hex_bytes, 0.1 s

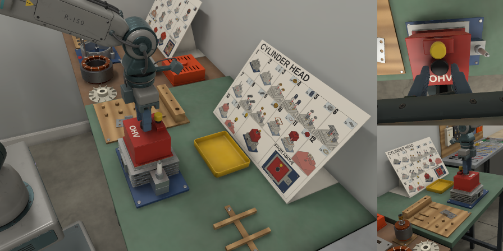R -90 480 559, 1 100 0, 44 0 -90, 36. Base. Camera 1454, 3 66 75, 100 -5 0

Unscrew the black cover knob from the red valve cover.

8037F6801811805AA4AE5800800800
